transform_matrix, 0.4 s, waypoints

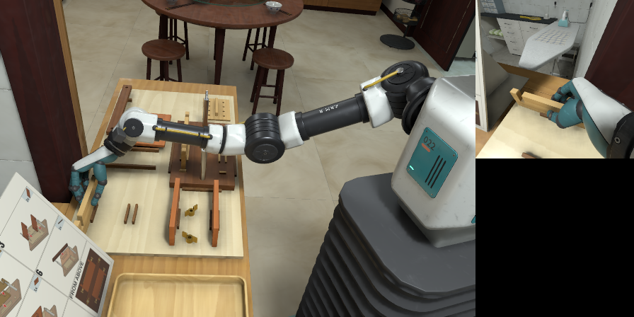R 703 -323 58, 14 53 -84, 97 -26 0, 9, tips 15 33 124, 21 57 126, 4 57 125, -12 57 122, -28 55 109. Base. Camera 626 410 777, -29 -72 -63, -95 30 10
matrix: 0.215 0.966 0.143 0.703 0.810 -0.258 0.527 -0.323 0.546 0.003 -0.838 0.058; gripper: 0.009; thumb: 0.015 0.033 0.124; index: 0.021 0.057 0.126; middle: 0.004 0.057 0.125; ring: -0.012 0.057 0.122; little: -0.028 0.055 0.109
base: 0.000 0.000 0.000

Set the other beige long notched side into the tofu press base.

matrix: 0.203 0.966 0.159 0.687 0.814 -0.257 0.521 -0.342 0.544 0.023 -0.839 0.100; gripper: 0.000; thumb: 0.016 0.043 0.122; index: 0.021 0.054 0.125; ring: -0.012 0.055 0.121; little: -0.028 0.054 0.109
